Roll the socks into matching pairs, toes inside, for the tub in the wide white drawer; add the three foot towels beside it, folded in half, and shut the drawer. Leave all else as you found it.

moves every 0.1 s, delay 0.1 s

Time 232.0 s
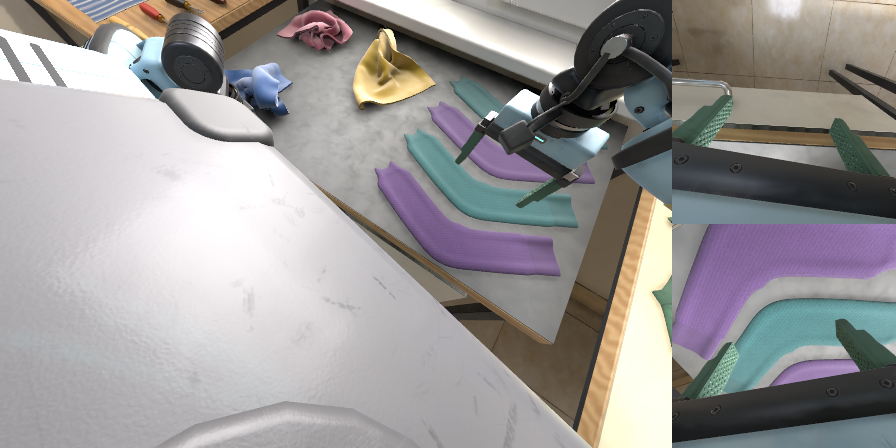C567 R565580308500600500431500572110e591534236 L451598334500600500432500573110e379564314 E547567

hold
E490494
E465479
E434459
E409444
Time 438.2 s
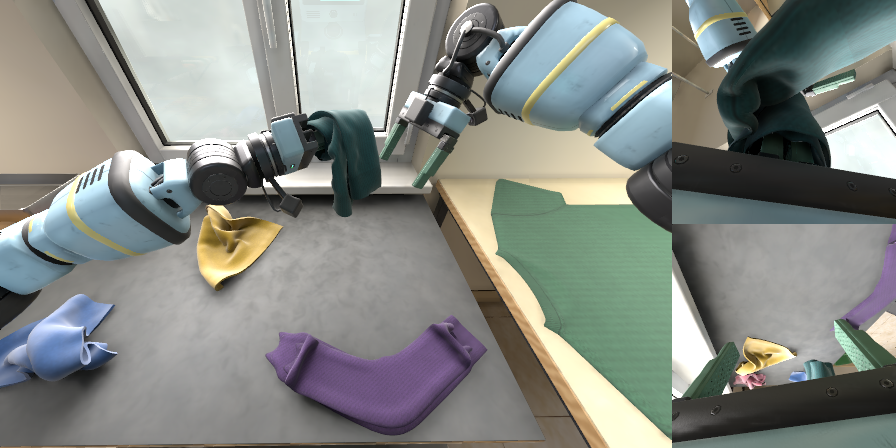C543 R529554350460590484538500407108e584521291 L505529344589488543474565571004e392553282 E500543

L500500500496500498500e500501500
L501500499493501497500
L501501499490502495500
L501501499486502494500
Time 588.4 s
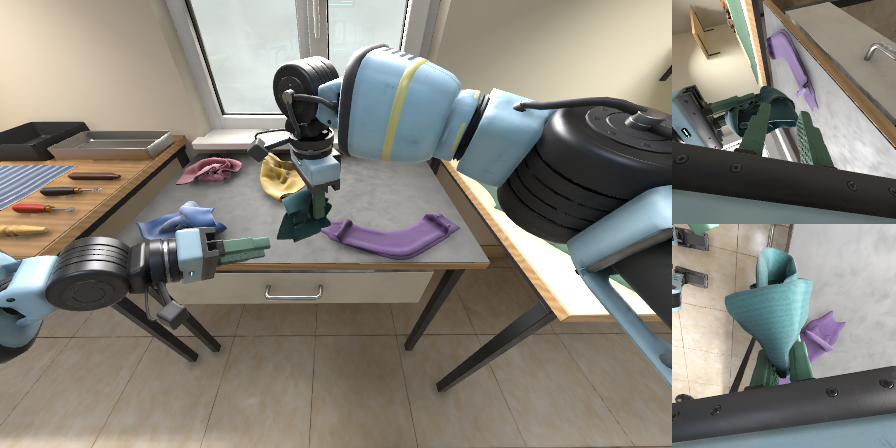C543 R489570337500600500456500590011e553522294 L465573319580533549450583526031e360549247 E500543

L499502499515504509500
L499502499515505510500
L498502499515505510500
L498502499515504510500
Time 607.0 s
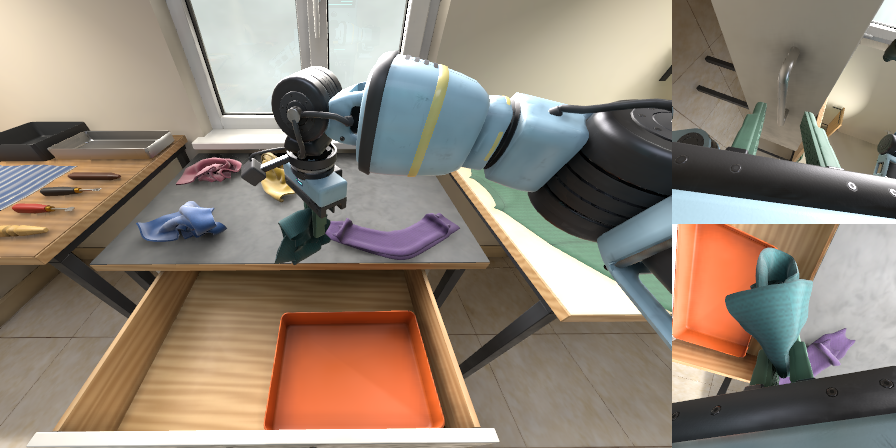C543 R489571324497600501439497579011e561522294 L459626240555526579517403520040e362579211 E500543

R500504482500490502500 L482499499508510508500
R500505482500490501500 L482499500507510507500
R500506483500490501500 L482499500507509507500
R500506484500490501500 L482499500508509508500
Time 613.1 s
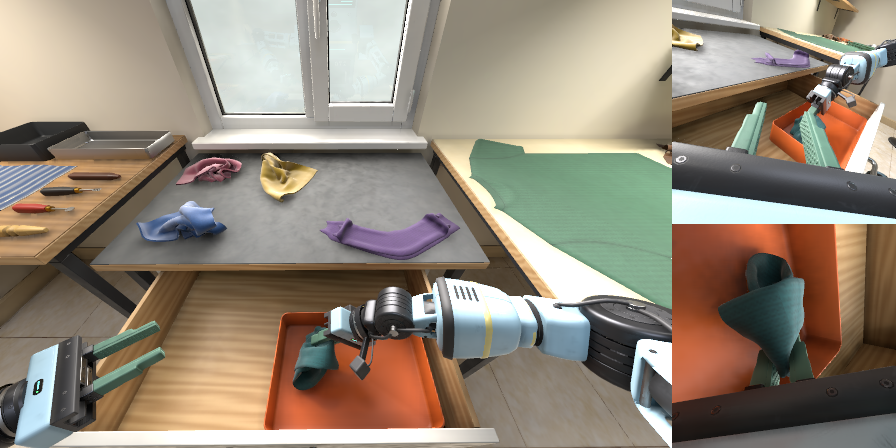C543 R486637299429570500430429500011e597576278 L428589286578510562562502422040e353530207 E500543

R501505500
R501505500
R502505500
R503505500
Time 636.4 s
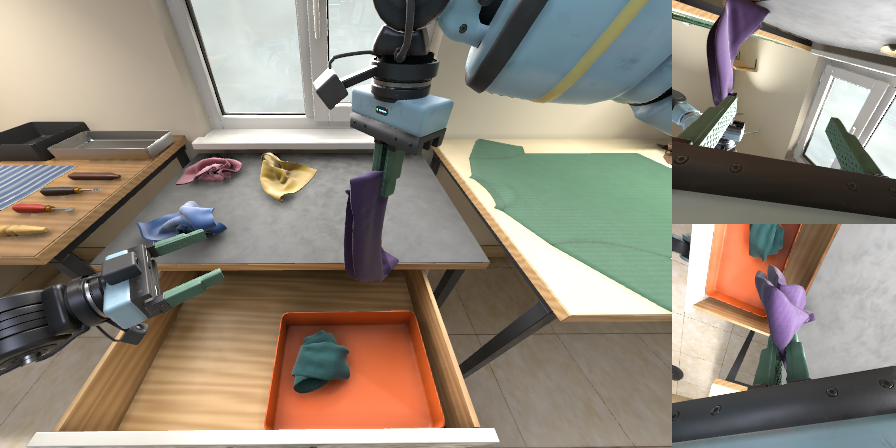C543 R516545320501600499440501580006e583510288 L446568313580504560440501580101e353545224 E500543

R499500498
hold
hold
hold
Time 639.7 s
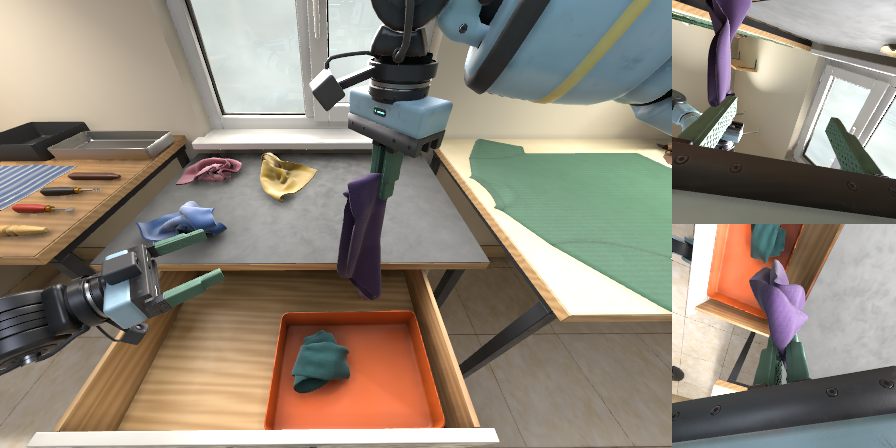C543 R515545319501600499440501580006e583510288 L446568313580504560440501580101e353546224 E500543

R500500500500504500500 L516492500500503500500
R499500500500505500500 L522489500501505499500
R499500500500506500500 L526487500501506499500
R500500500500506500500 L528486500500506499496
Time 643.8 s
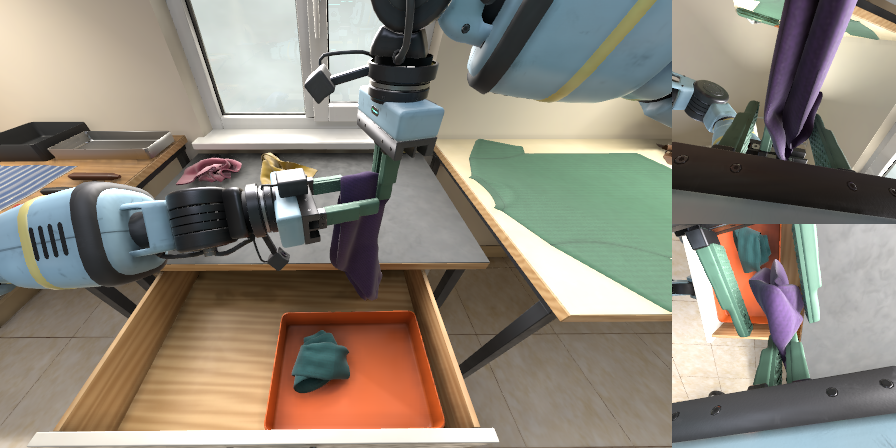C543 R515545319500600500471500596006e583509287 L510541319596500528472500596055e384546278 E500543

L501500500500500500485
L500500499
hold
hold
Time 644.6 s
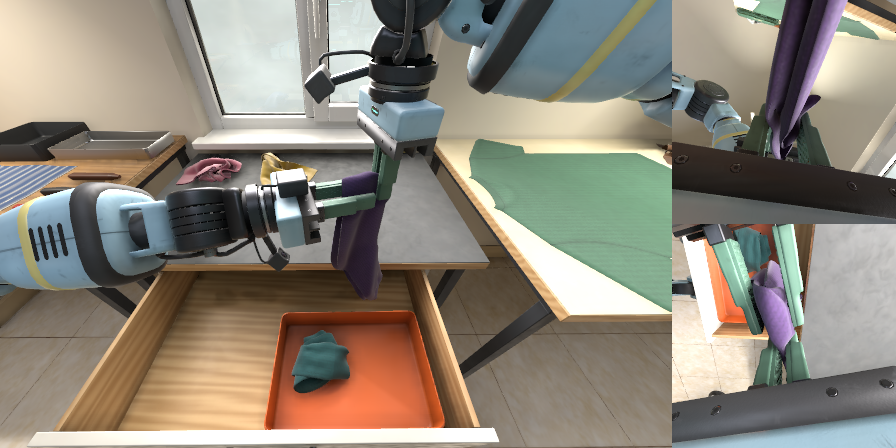C543 R515545319500600500471500596006e583509287 L510541318596500528472500596028e384546278 E500543

hold
hold
R500500500500501500500 L500500500500500500490
L500500500500500500490
L500500499
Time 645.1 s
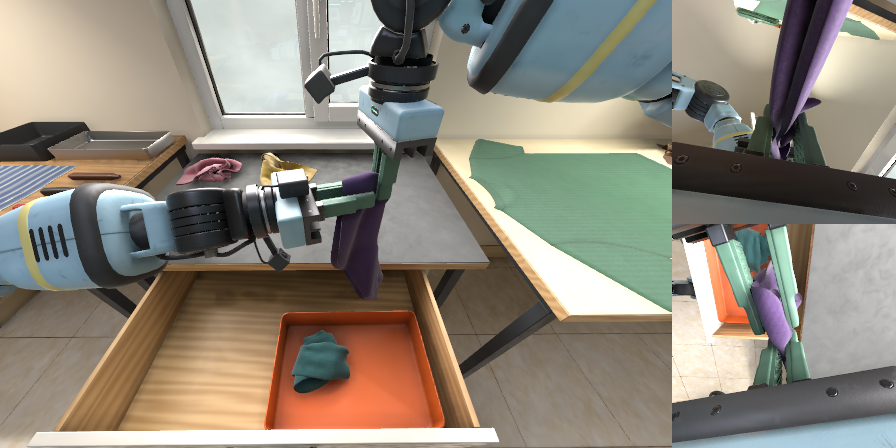C543 R515545319500600500471500596006e583509287 L510541318596500528472500596018e385546278 E500543

L500500499500500500497
hold
hold
L500500500500500500492
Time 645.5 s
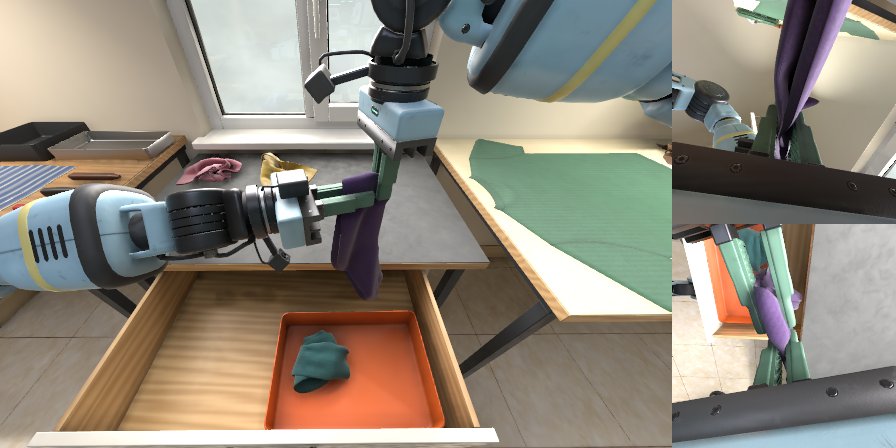C543 R515545319500600500471500596006e583509287 L510541318596500529471500596015e385547278 E500543

L500500500500500500492
hold
hold
hold
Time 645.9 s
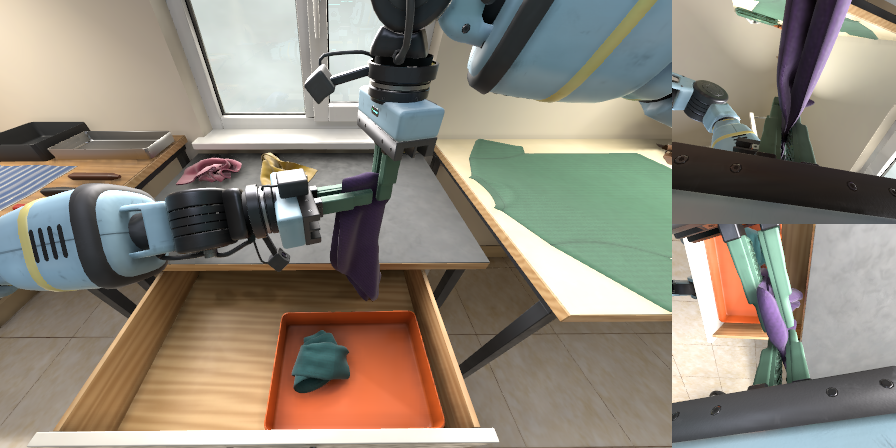C543 R515545319500600500471500596006e583509287 L510541318596500529471500596007e385547278 E500543

hold
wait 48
R499500501500500500514
hold
R500500500
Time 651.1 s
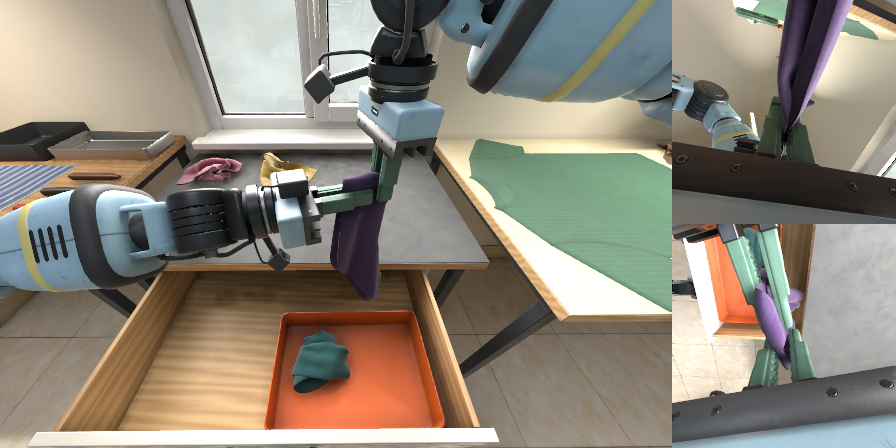C543 R515545319500600500471500596019e583509288 L510541318596500529471500596007e385547278 E500543

hold
R500500500500500500510
hold
hold
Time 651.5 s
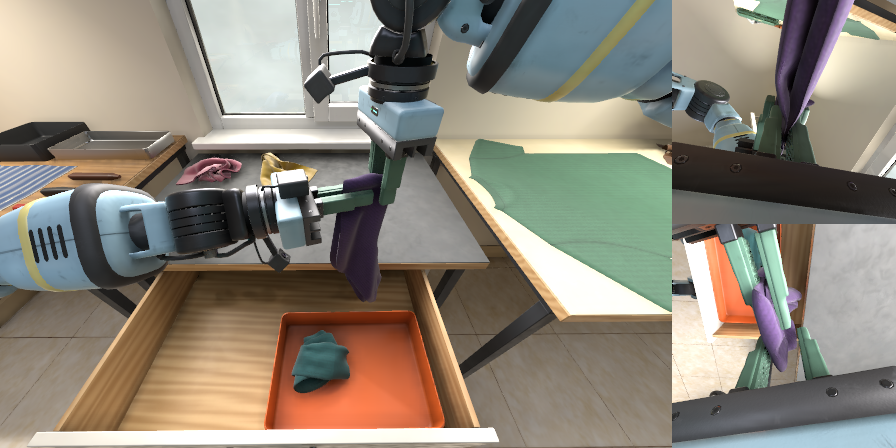C543 R515545319500600500471500596030e583509288 L510541318596500528472500596007e385546278 E500543

hold
R504498501500500500510
R510495503
R514494505500500500512
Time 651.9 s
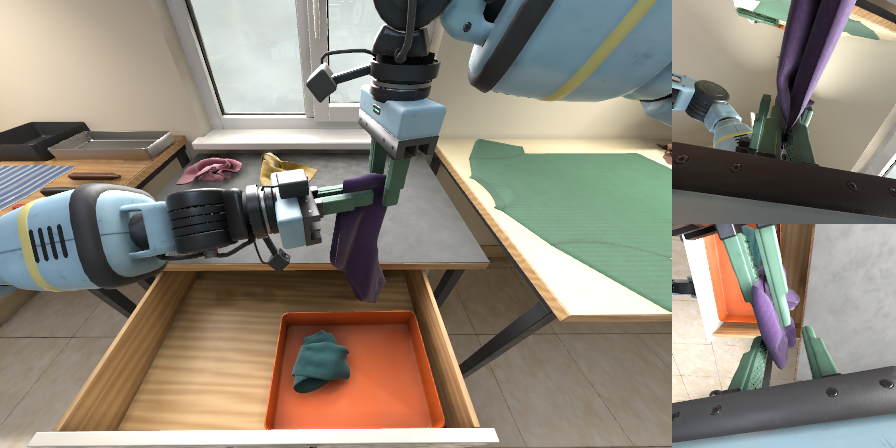C543 R516545319500600500471500596040e583509287 L510541318596500528472500596007e385546278 E500543

R516494505
R516495505500500500512
R516495505
R517496505500500500513e511496494
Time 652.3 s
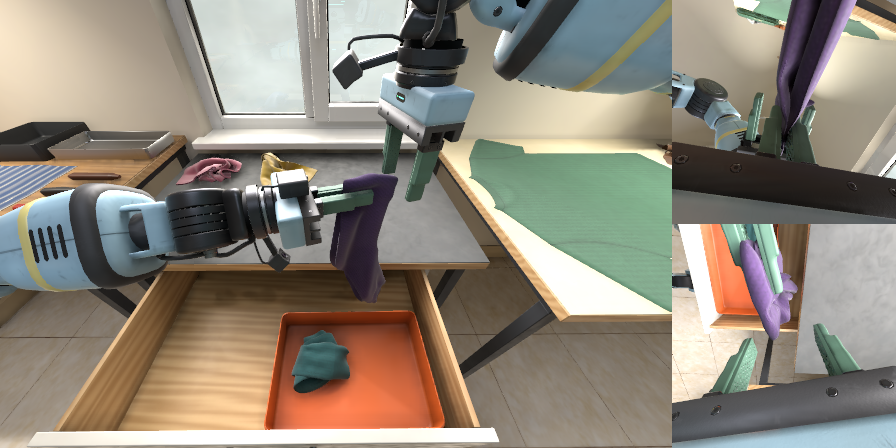C543 R523542322500600500471500596064e588509286 L510541318596500528472500596007e385546278 E500543

R517496505e511497494
R517496505500500500512
R517497505
R513499504
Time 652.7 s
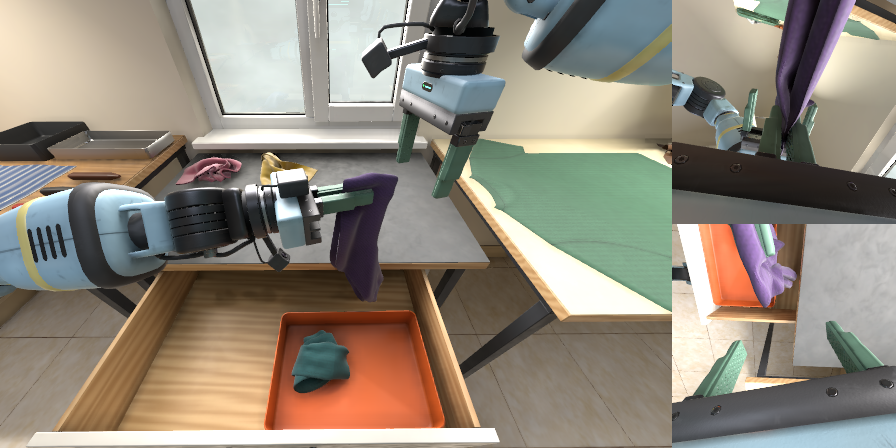C543 R530540324500600500471500596090e592508284 L510541318596500528472500596007e385546278 E500543

R506500502
hold
hold
L500500500497500499500
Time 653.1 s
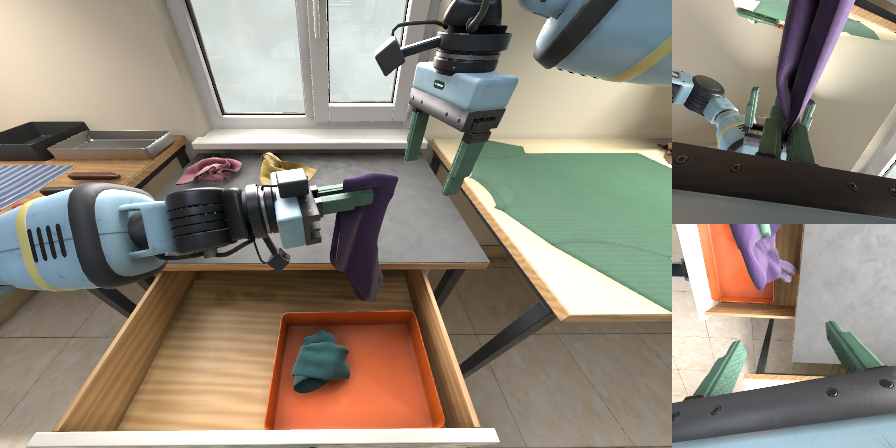C543 R533540325500600500471500596090e594508283 L510541318596500528472500596007e385546278 E500543

L500500500493501498500
L500500499489501497500
L500500499485501496500
L500500500483502495500
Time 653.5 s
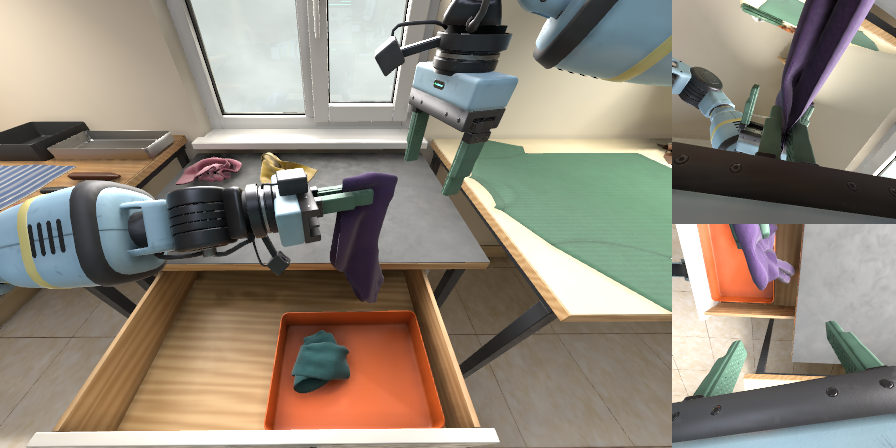C543 R533540325500600500471500596090e594508283 L510541318596500527473514595007e385546278 E500543

L500500500483502495500
L500501500482501495500
L500501500482501495500
L500501500483501495500
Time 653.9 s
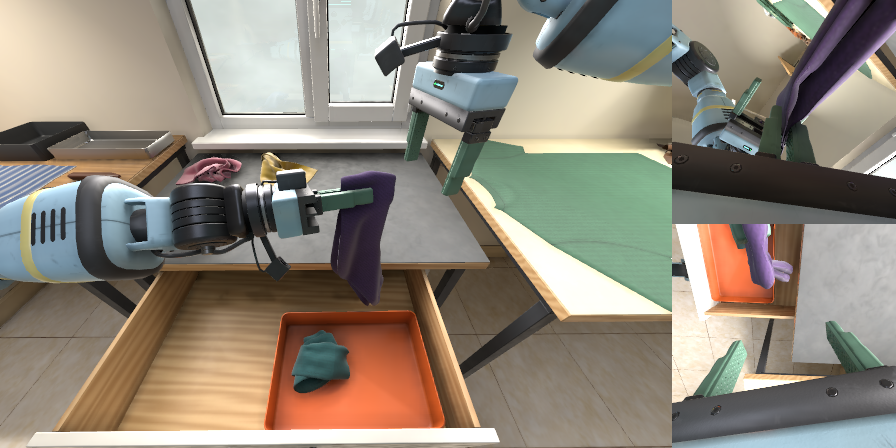C543 R533540325500600500471500596090e594508283 L510541318597499525478544587007e384543278 E500543

L500500499483501495500
L500500499482501495500
L500500500482501496500
L500500500483500496500
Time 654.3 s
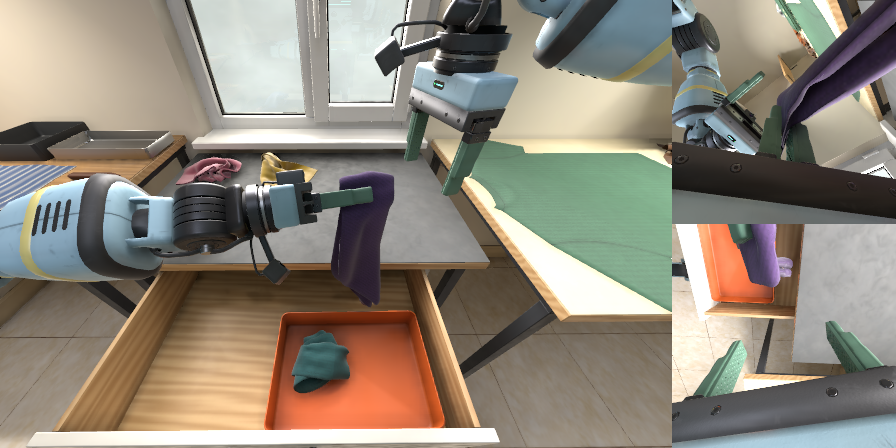C543 R533540325500600500471500596090e594508283 L510541317597498524483564575007e384543278 E500543

L500500500483500495500
L500500500482500495500
L500500500482500496500
L500500500482501496500
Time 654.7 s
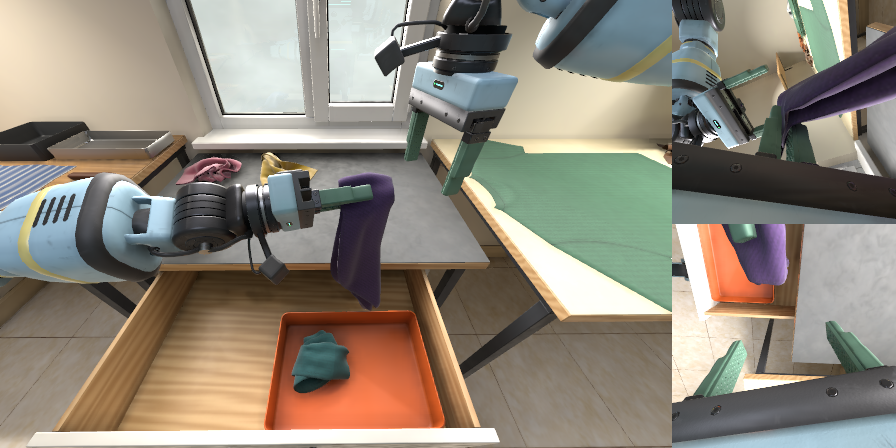C543 R533540325500600500471500596090e594508283 L510541318597498524489583555007e384542278 E500543

L500500500483501495500
L500500500483500495500
L500500500482500496500
L500499500482500496500
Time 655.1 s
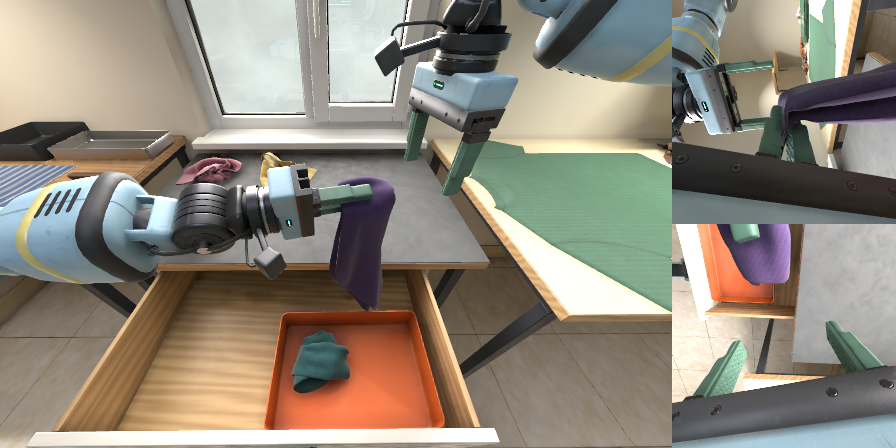C543 R533540325500600500471500596090e594508283 L510542318597497523496595531007e385540279 E500543

L500500500483500495500
L500501500483500495500
L500500500483500495500
L500499500483500495500
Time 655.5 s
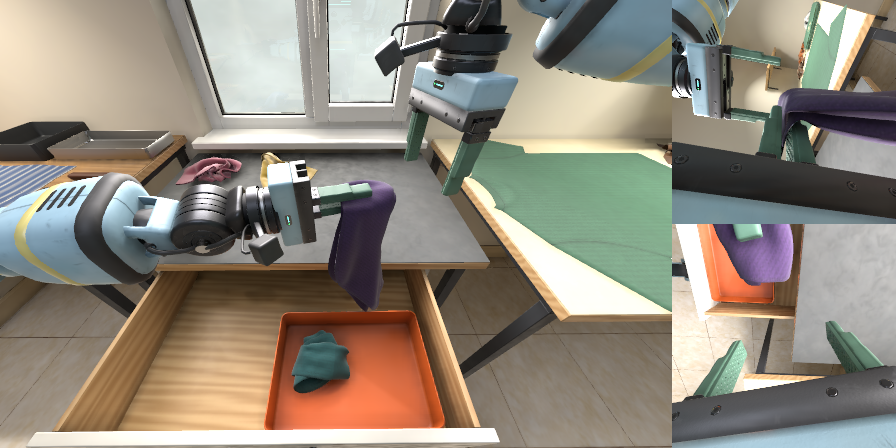C543 R533540325500600500471500596090e594508283 L510541318597496524504600501007e385541279 E500543

L500499500482500495500
L500500500482500495500e500499500
L500501500483500495500
L500500500483500495500
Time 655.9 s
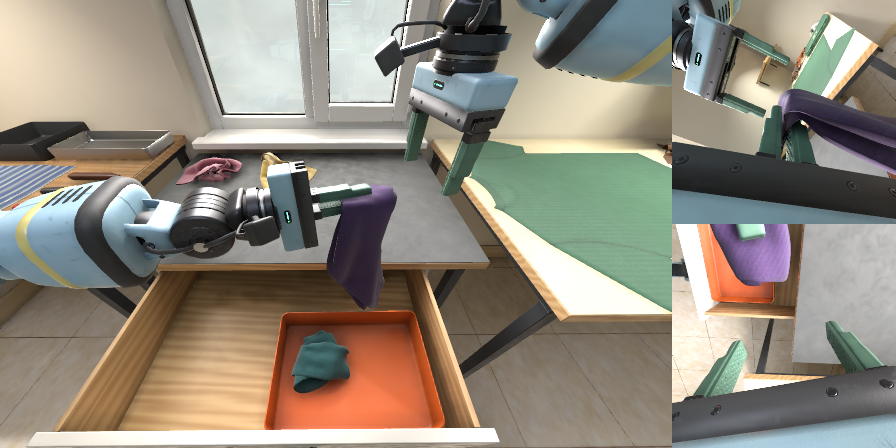C543 R533540325500600500471500596090e594508283 L510542318597495525510597478007e385541279 E500543

R500500500 L500500500483500495500
L500499500483500495500
L500500500482500495500
L500500500482501495500
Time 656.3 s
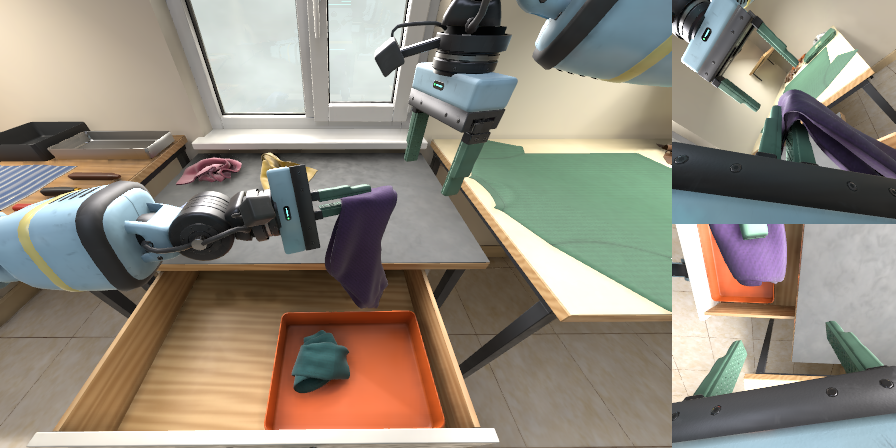C543 R533540325500600500471500596090e594508283 L510541318596494526518587453007e385542279 E500543

L500500500483501495500
L499500500483500495500
L500499499483500495500
L500500500483500495500
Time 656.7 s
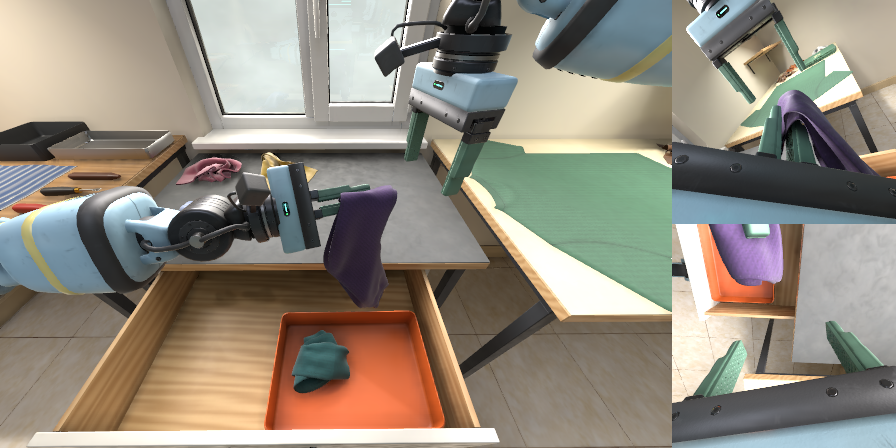C543 R533540325500600500471500596090e594508283 L510541318596494526523570432007e384545278 E500543

L500500500482500495500
L500500500482500495500
L500499500483500495500
L500500500483501495500
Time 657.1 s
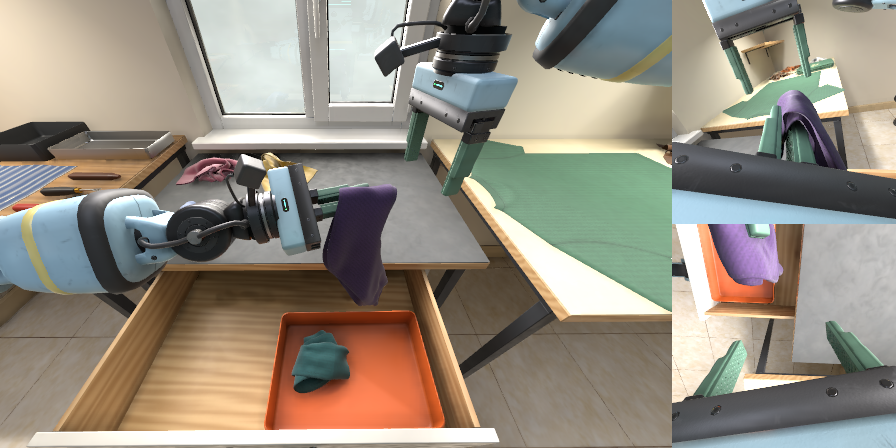C543 R533540325500600500471500596090e594508283 L510541318596493528528547416007e384543278 E500543

L500499500483501494500
L500500501482500494500
L500499500482500495500
L500499500483501495500
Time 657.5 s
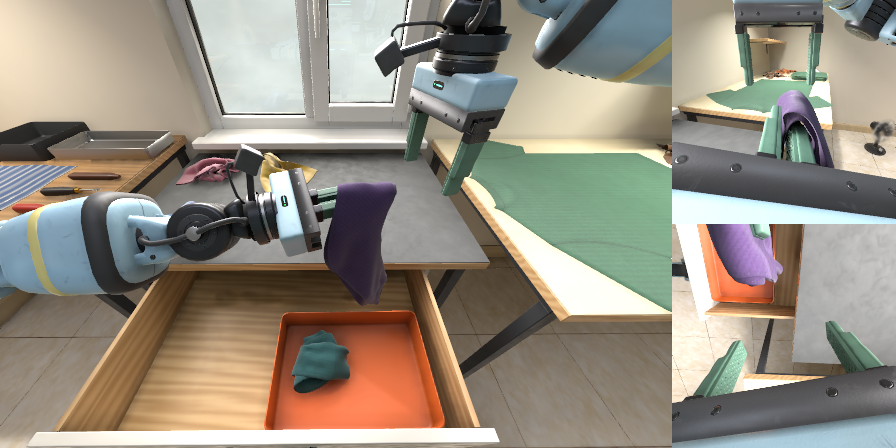C543 R533540325500600500471500596090e594508283 L510541318596492529530520407007e385545278 E500543

L500499500483501495500
L500500500483501495500
L500500500483500495500
L500500500482500494500
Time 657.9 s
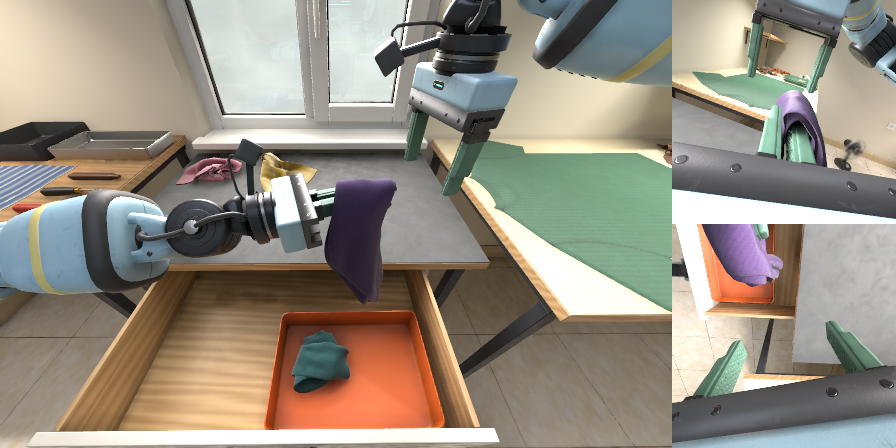C543 R533540325500600500471500596090e594508283 L510541318595492529529493404007e384546278 E500543

L500499500482501494500
L500499500483501495500
L500499500484501495500
L501499500487500496500
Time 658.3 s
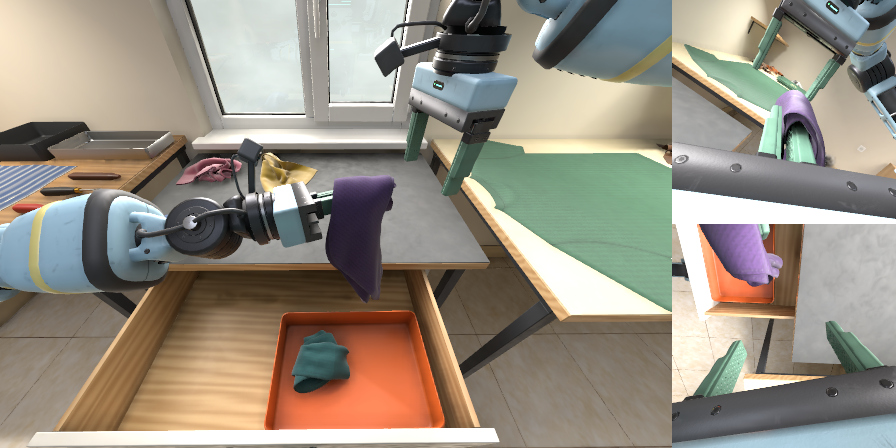C543 R533540325500600500471500596090e594508283 L510541318595492530526466409007e385547278 E500543

L500500500491500497500
hold
hold
hold
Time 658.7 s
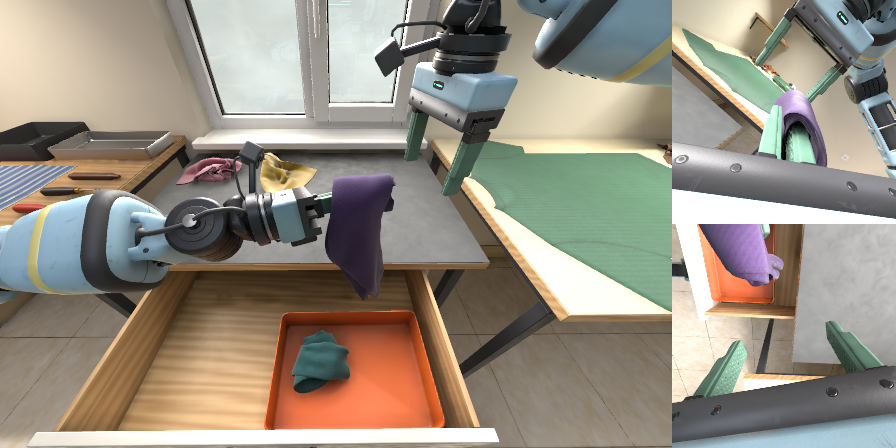C543 R533540325500600500471500596090e594508283 L510541318595492530524456414007e385547278 E500543

hold
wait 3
L500501500497500499500
L501502500493500498500
L501504500488501497500
